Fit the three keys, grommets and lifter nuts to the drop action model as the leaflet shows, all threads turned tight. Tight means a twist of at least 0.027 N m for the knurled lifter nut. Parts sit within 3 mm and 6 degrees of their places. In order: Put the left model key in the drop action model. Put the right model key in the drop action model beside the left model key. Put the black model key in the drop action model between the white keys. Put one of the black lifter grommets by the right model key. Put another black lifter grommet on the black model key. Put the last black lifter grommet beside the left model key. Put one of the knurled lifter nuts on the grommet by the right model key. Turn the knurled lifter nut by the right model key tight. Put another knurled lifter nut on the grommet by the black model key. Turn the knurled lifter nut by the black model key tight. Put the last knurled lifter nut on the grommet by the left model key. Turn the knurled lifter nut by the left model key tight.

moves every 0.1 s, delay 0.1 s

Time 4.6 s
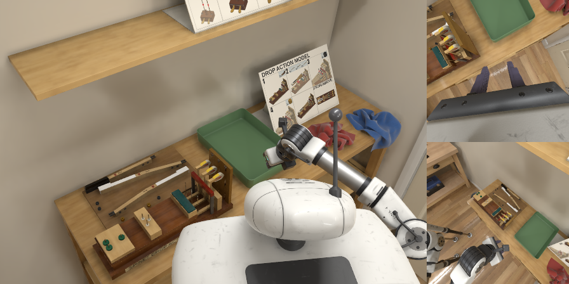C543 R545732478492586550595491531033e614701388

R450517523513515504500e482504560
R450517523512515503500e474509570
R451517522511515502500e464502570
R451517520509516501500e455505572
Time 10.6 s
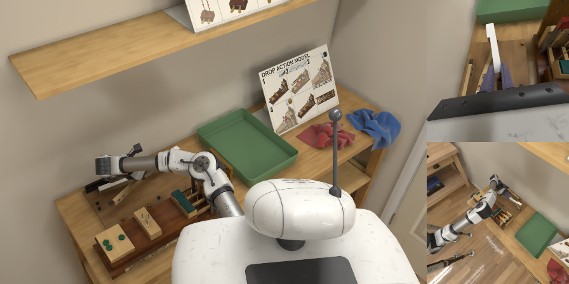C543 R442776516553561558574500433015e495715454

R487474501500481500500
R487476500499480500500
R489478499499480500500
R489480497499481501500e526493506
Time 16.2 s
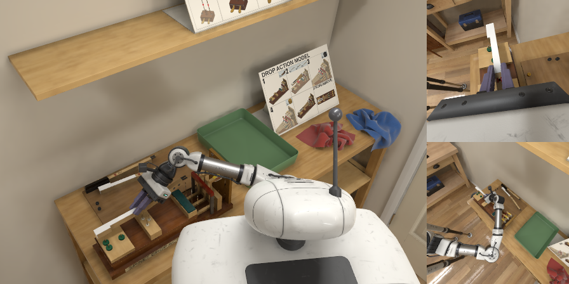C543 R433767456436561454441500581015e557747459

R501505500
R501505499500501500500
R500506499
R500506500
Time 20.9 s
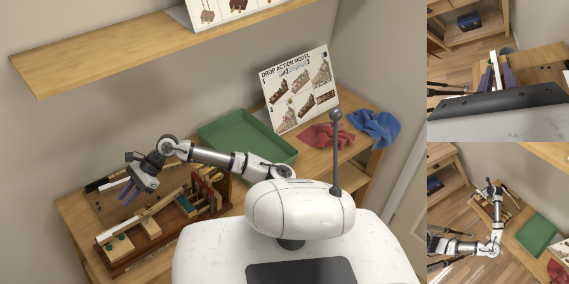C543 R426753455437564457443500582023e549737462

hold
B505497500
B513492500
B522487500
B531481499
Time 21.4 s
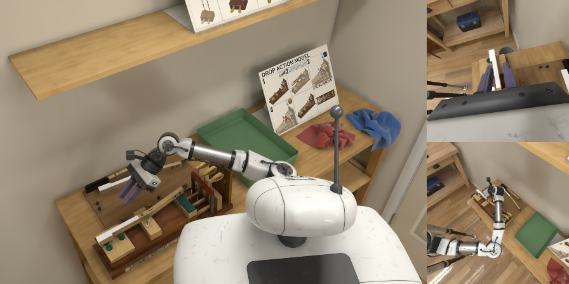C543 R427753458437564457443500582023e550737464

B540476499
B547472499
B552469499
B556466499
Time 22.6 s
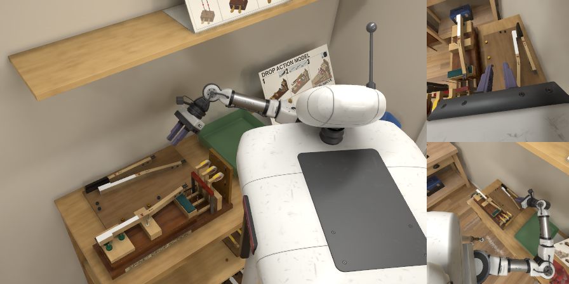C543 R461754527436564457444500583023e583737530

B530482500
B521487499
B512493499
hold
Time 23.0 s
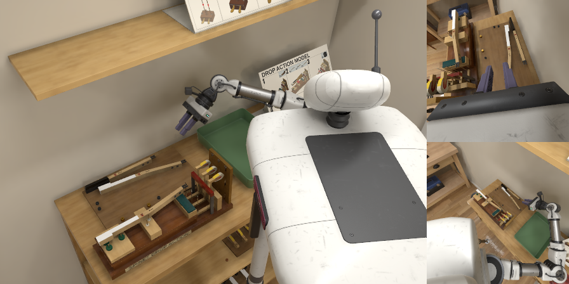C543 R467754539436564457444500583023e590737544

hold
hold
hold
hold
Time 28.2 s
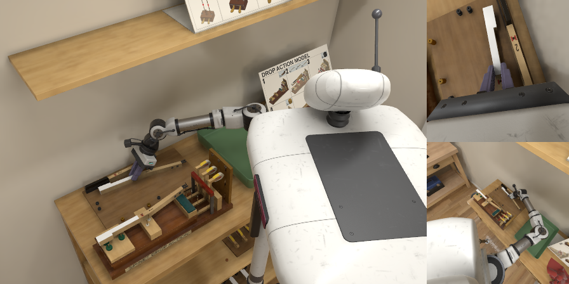C543 R419799523451583472451500587014e537739541

R500474500
R500469499
R501469492
R502470484500499500500
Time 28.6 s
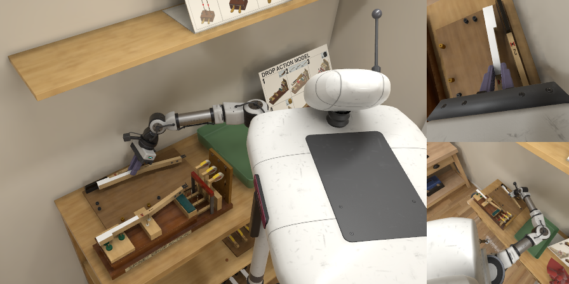C543 R419790522451583472451500587014e538734541

R503471471500498500500
R504471461500497500500
R505473454500496500500
R505474452500496499500
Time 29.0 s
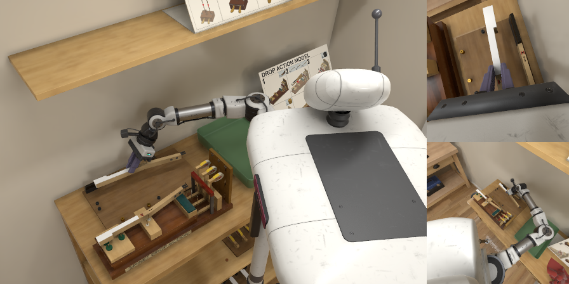C543 R420778512452583471449500586014e538727541

R505477450500496499500
R505479449500496500500
R506481449
R507481449500498500500
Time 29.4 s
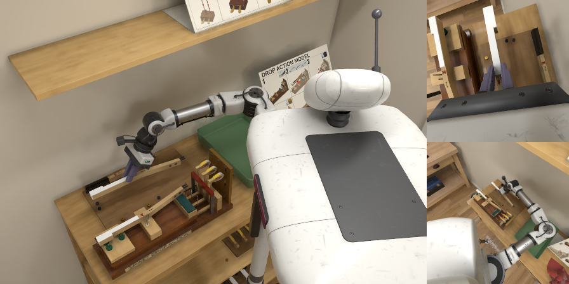C543 R421770494454583469445500583014e534719539

R510483450500498500500
R513484450e491477489
R517484452e493476489
R521484453500499500500e495478490
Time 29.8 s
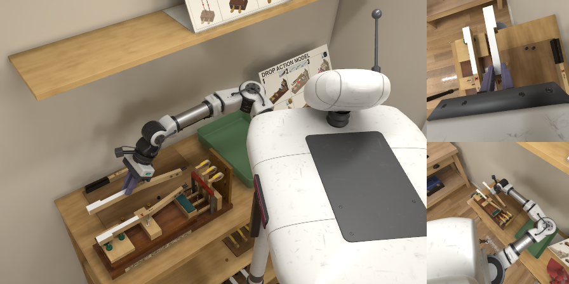C543 R425761470454583468442500582014e530710535

R523487458e497485493
R522492464e495498496
R516500475e495504499
R510508484
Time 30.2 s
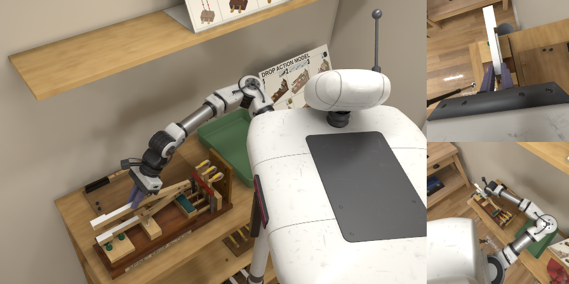C543 R434756452454583468442499581014e528704532

R505518492
R503525496
R501524500
R500519500
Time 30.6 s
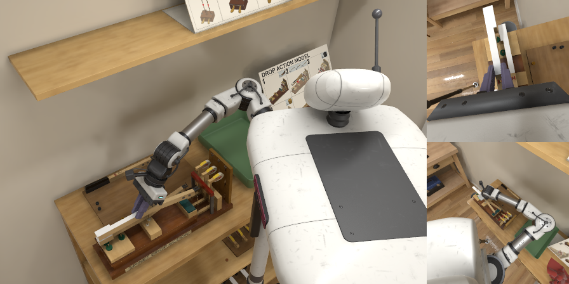C543 R437763448455583468442500581014e526706531

R500510500
hold
hold
hold
hold
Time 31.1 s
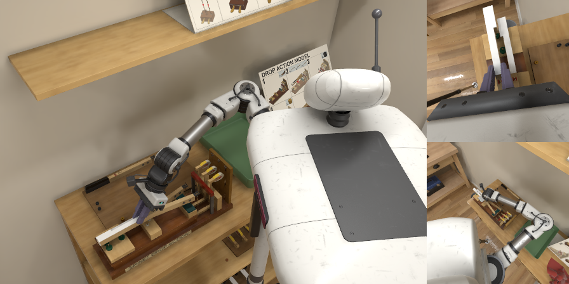C543 R437768448455583468442500581014e525708532

R500500500
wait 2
R500500501499500500500
R501501503499500501500
R502502504
R502504502
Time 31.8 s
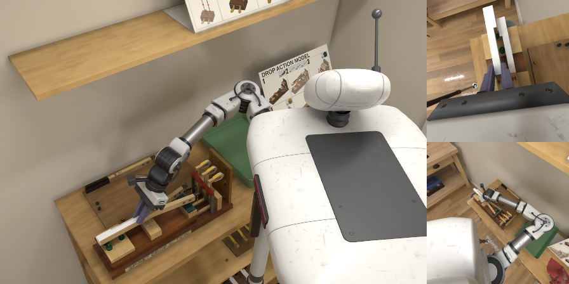C543 R437768448454582467442500581014e526709532

R501505501500500500500
R500506500
R500506501
R500506500
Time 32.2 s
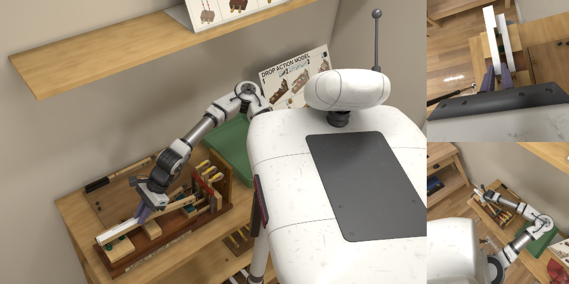C543 R437770449454582467442500581014e527710533

R500506500
R500505499
R500505500
R501506500
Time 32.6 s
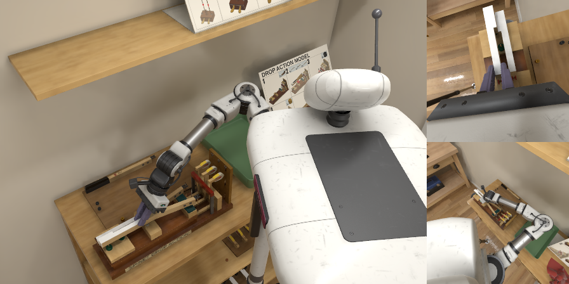C543 R437773449454582467442500581014e526711533

R501506500
R500506500
R500505499
R500505500
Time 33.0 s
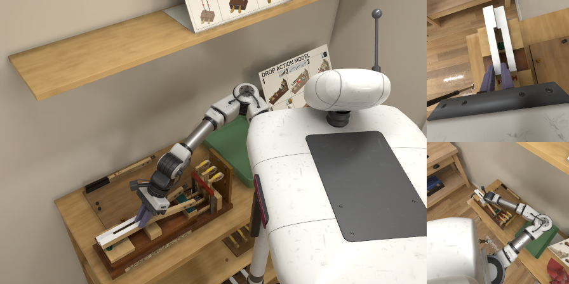C543 R437775449454582467442500581014e526712533

R501506500
R500506500
R500505499
R500500500
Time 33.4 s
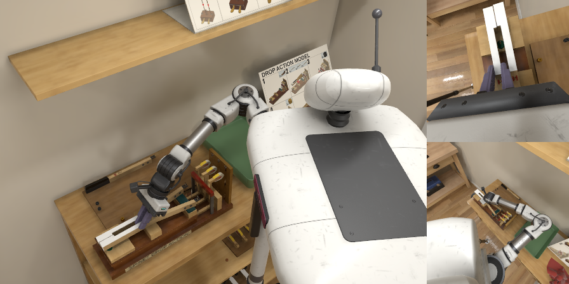C543 R437777449454582467442500581014e526713533

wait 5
R500500499500500500514
R500500499500500500508
hold
hold
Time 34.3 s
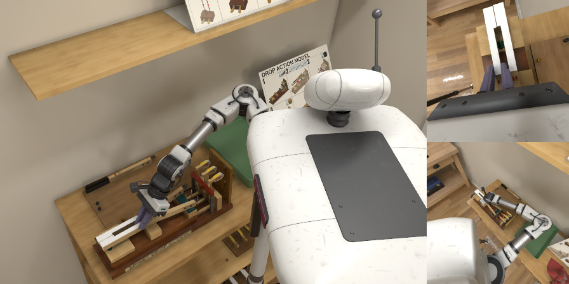C543 R437777449454582467442500581014e526713533

hold
hold
hold
hold
R500491500
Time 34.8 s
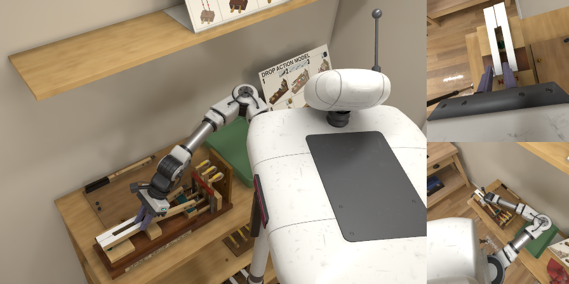C543 R437777449454582467441500581022e525713533

R500481500
R500471501
R500466504500500501500
R500466515499501502500
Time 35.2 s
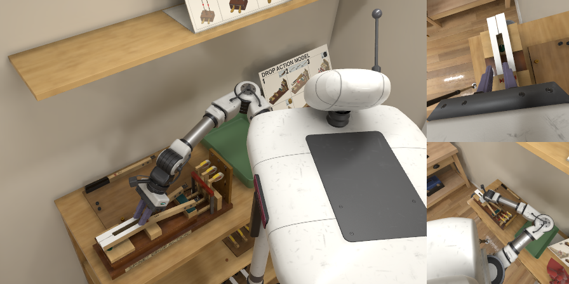C543 R437768449454582467441500581022e527710533

R500471526498501502500
R500484531498501502500
R500498533
R500509538
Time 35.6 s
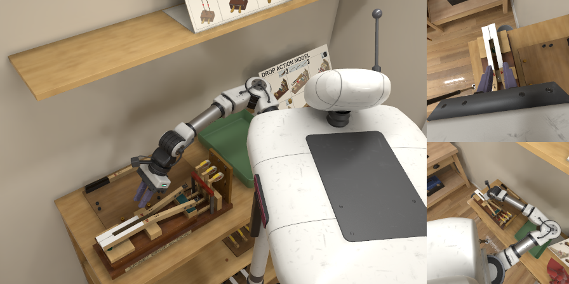C543 R438759459451580466443500582022e535708537

R499514544
R498516550
R495516553500500499500
R492514555
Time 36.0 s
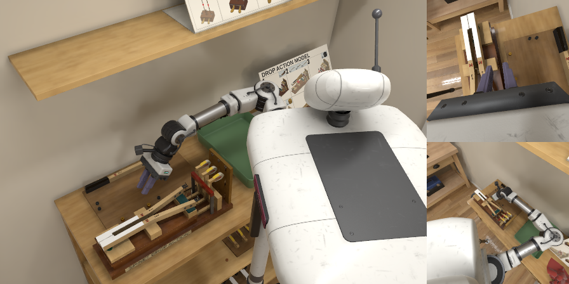C543 R437764478451580466443500582022e544715542

R490513555501500498500
R488512556
R487512555501500499500
R487512555502500499500
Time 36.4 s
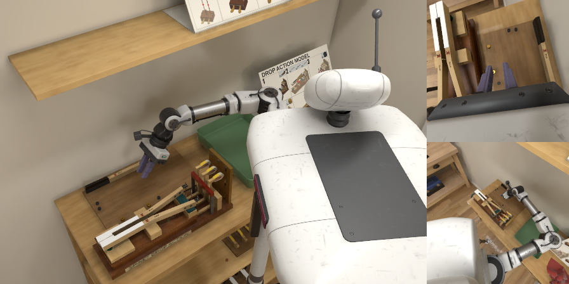C543 R433769501453581466442500582022e549723544

R487512554502499498500
R487513553
R488514549501500499500
R491514540501500499500
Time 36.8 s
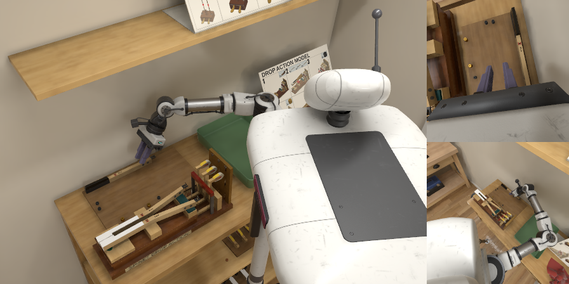C543 R428774524455583467442500581022e546729544

R493514528501500499500
R496517515
R498520505
R500521501
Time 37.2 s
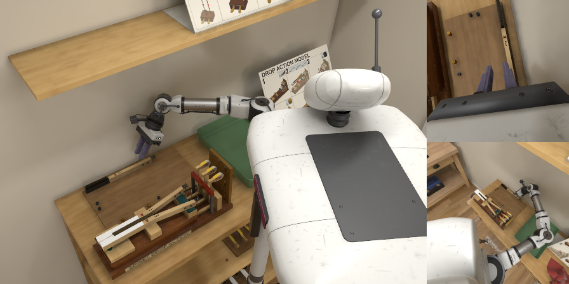C543 R426780533456583467441500581022e542734543

R500518500
R500511500
hold
R500500500
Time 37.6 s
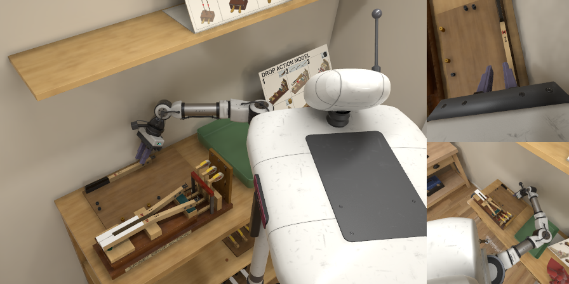C543 R426787534455583468442500581022e542737543

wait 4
R499505501500500500540
R499511502500500500540
R499517502500500500540
R499518502500500500540
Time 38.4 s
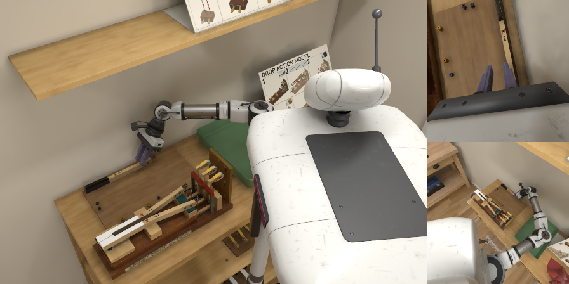C543 R426789534455584468442500581022e542738543

R499518501500500500540
R499518501500500500534
R500517500
R500514500
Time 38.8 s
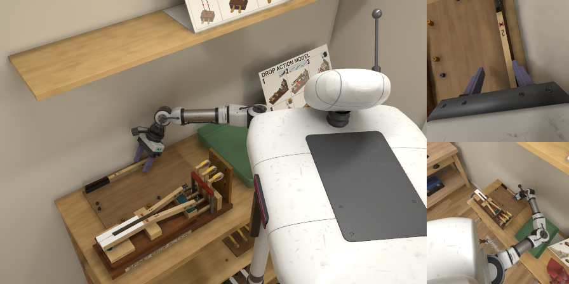C543 R425797535455584468442500581068e541742542

R500507500
R500503500
hold
hold
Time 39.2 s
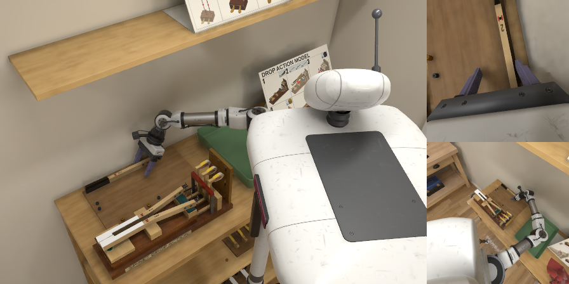C543 R425800535456584468442500581073e541744542

hold
R500499500500500500460
R500499500500500500460
R500500500500500500460
R500500500500500500460
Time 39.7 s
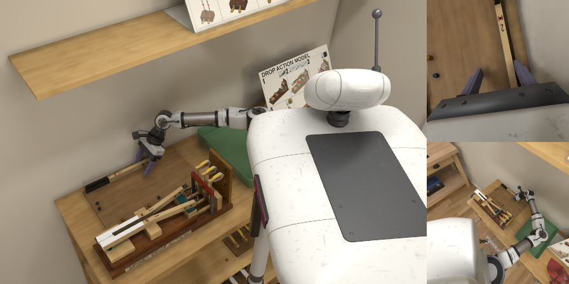C543 R425800535456584468442500581061e541744542

R500500500500500500460
R500500500500500500461
hold
hold
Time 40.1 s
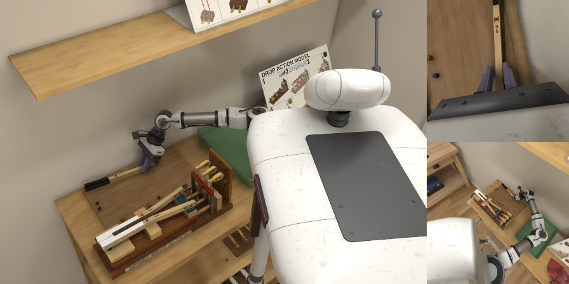C543 R425800535456584468442500581017e541744542

hold
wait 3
R500492500
R500482500
R500473500
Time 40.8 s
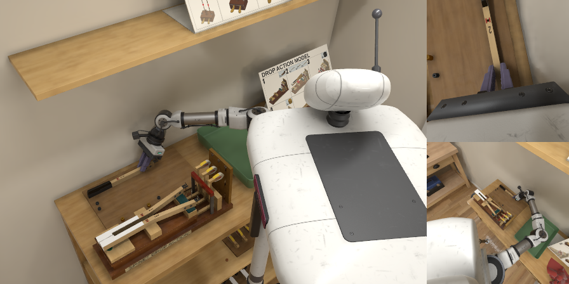C543 R425800535456584468442500581013e541744542

R501471500
R504474495
R508477488
R515478476
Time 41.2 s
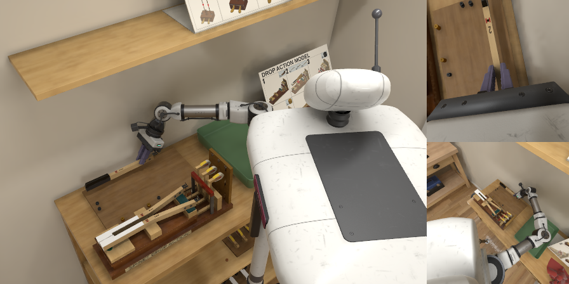C543 R426789534456584468442500581013e542738543

R521477467
R526477461
R528477458
R529478457
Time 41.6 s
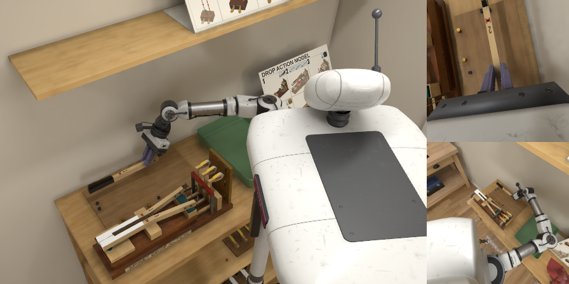C543 R434780522455584468442500581013e550731545

R528478456
R528478456
R528478456
R528477457
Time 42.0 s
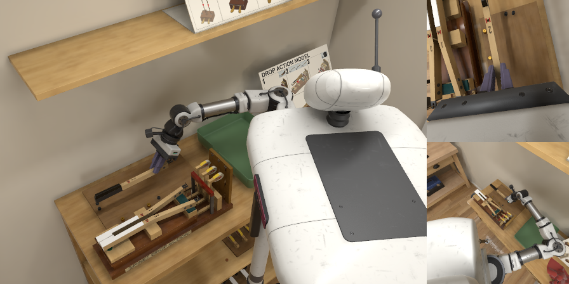C543 R445771504456584468442500581013e559723546

R527475458
R524475461500500500500
R521476465
R518481469
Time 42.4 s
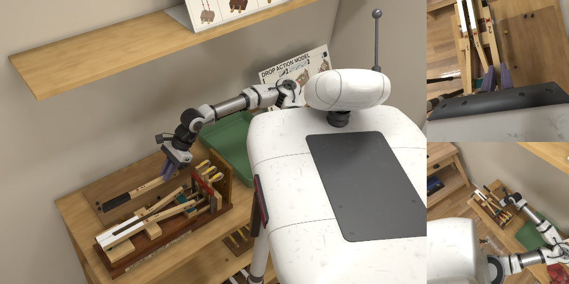C543 R456761486456584468442500581013e563714545

R516487473
R512496479
R508506485
R504519492
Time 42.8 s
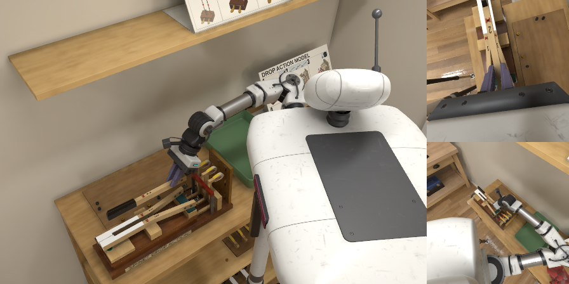C543 R463756475456584468442500581013e564707544

R502527497
R501526499
R500520499
R500511500
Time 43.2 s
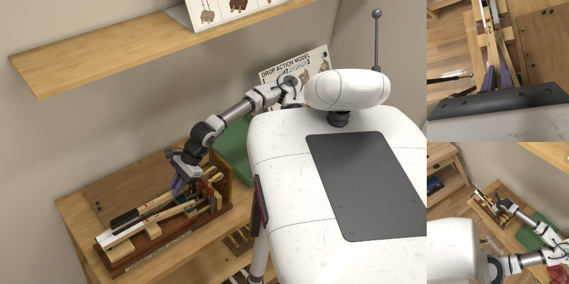C543 R464764473456584468442500581013e563710545

hold
hold
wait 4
R500501500
R501502501500500501500
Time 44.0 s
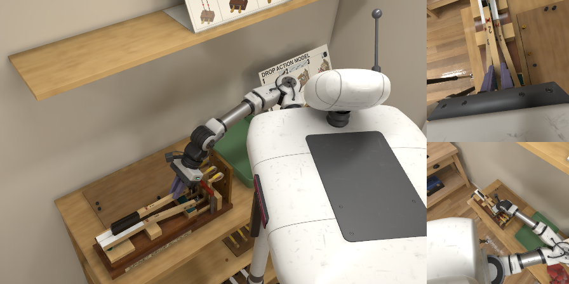C543 R464768473456584468442500581013e563711545

R502504502499500501500
R502504503499500501500
R502505502
R501505500
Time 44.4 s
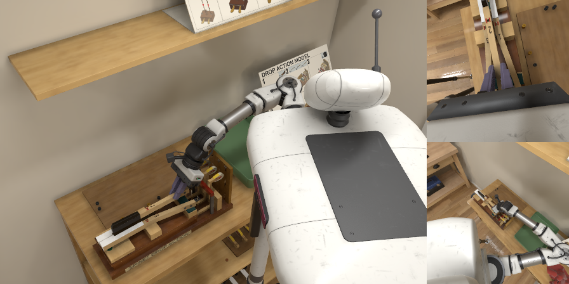C543 R464769473455583468442500581013e564712545

R500505499
R500505500500500501500
R500506500
R500506500
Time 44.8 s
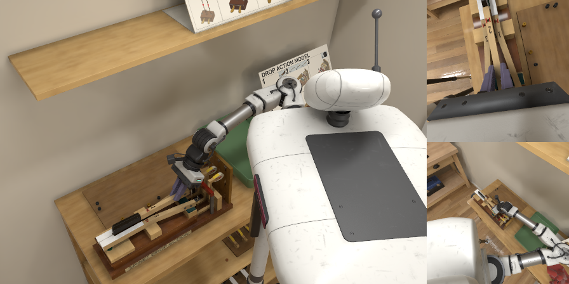C543 R464771473455583468442500581013e564713545

R500505500
R500505500
R500506500
R500506500
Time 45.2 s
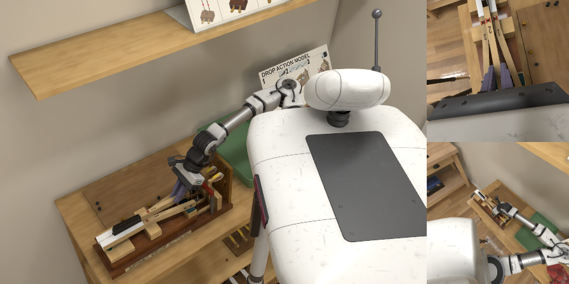C543 R464774474454583468442499581013e564714546

R501505500
R500505500
R500506499
R500506499
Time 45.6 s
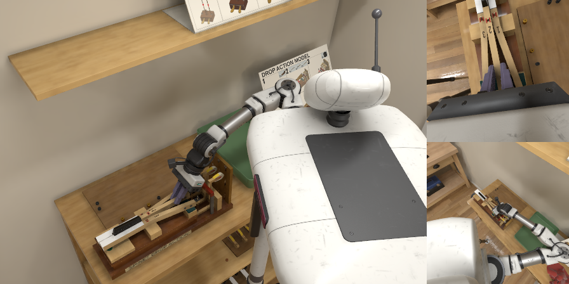C543 R464776474454583468442499581013e564715546

R501505499
R501505500
R500500500
R500499500
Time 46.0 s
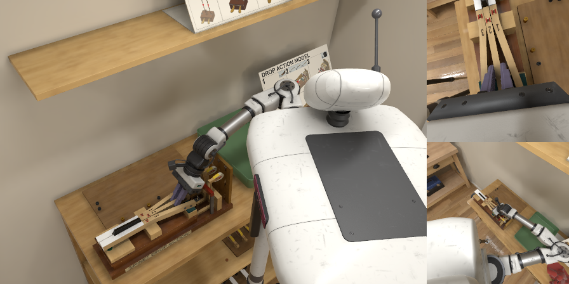C543 R464778474454583468442499581013e563716546

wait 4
R500500500500500500514
R500500499500500500504
hold
hold
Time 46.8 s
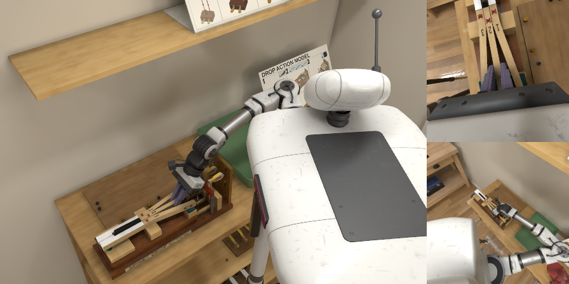C543 R464778474455583468442499581013e563716546

hold
hold
R500491501
R500481501
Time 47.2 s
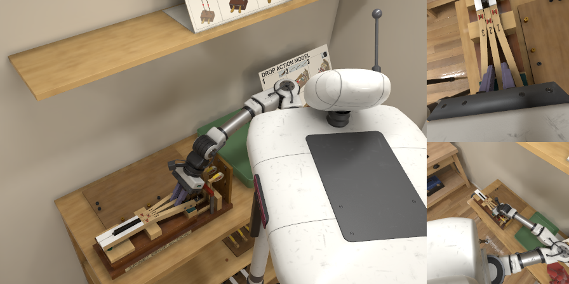C543 R464778473454583468442499581017e563716546

R500474501500501500500
R501471502500502500500
R502471510499506501500
R504472518499510502500
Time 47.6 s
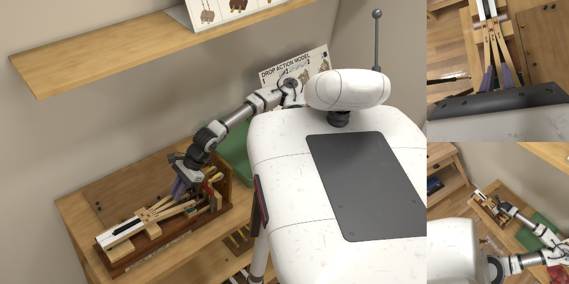C543 R465768474454583468443499582017e565712545

R506473527498515503500
R507473531498518503500
R508475534498520504500
R509477534499520504500
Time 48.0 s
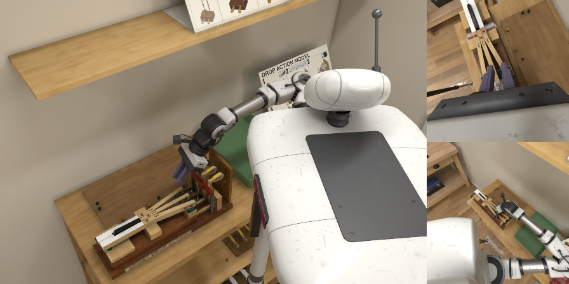C543 R467757484445580476460500592017e577706544

R509480535499520504500
R508483535499520504500
R509487536500520504500e525504495
R509490536500520503500e521509498
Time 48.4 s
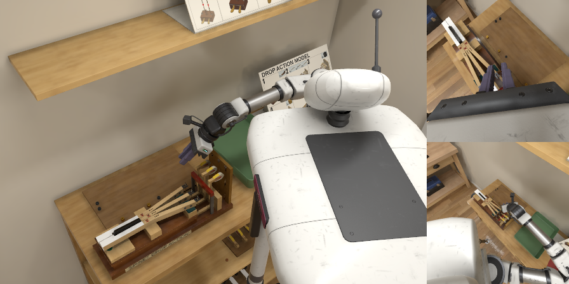C543 R471748498436577492488500599017e591701540

R510495537500520503500e520504496
R510499538501520503500
R511503538501520502500
R511506538501520502500
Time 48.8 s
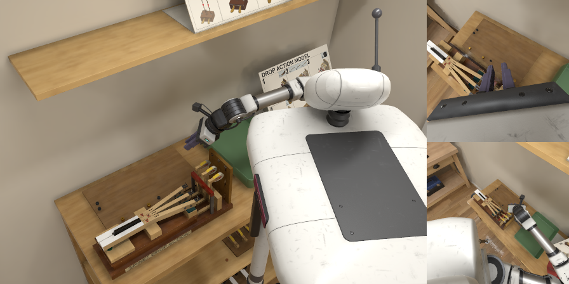C543 R475746513433574511516500599017e600703538

R512509539501520502500
R512511538501520501500
R512511538500521501500
R512512538500521501500
